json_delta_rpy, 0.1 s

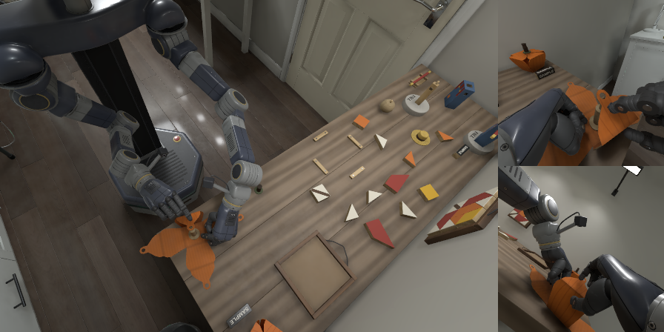R 589 -48 76, 78 18 -60, 59 13 80, 21, tips 15 22 125, 15 73 126, 6 44 74, -10 40 66, -21 39 59. L 652 -29 13, -28 -51 -82, -88 48 0, 0, tips 21 -44 80, 17 -48 125, 6 -43 75, -10 -40 66, -22 -38 60. Base. Camera 839 -81 802, -33 34 -88, 59 80 8

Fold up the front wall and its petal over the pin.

{"right": {"position": {"x": 0.6, "y": -0.3, "z": -3.2}}}
